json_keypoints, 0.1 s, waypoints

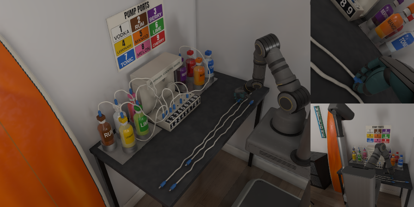R 399 -205 13, 0 -7 -100, 99 -13 0, 9, tips 13 27 105, 20 48 105, 6 50 106. Base. Camera -150 1048 1072, 56 -55 -62, -75 -65 -11
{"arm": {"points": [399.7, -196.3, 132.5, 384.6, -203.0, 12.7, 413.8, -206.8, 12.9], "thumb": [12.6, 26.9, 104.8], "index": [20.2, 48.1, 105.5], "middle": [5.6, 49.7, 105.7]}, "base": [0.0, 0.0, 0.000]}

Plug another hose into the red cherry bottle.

{"arm": {"points": [400.0, -196.2, 132.5, 389.3, -203.6, 12.8, 409.1, -206.1, 12.8], "thumb": [15.4, 51.3, 96.0], "index": [18.3, 38.9, 101.8], "middle": [4.5, 37.8, 100.7]}, "base": [-0.2, -0.8, 0.000]}
